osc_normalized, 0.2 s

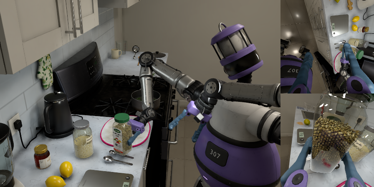R 449 -327 112, 94 28 -18, 28 -96 -1, 77. L 370 -16 280, 38 -33 -87, 67 -55 50, 90. Camera 1012 585 828, -54 -74 -41, -81 59 0

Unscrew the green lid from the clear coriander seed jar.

[-0.024, -0.258, 0.009, 0.001, -0.009, -0.222, -0.34, 0.000, -0.001, 0.000, 0.000, 0.000, 0.000, -0.81]
